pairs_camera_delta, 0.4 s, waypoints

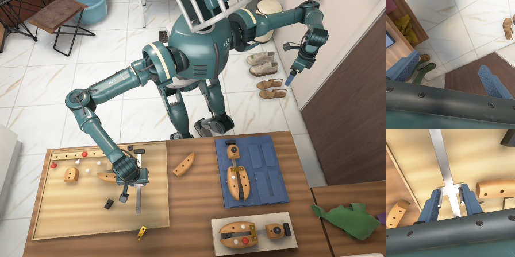R -224 222 903, -2 46 89, -100 7 -6, 40. L 456 -245 1012, -2 46 89, 59 -71 38, 110. Base. Camera 1756, 2 -46 -89

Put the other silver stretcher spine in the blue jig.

R: position x=+15 y=-16 z=-26 rotation rx=+0.4 ry=-0.1 rz=+0.0 grip=-40 | L: position x=+0 y=+0 z=+0 | base forward=+0 left=+0 turn_left=+0.0
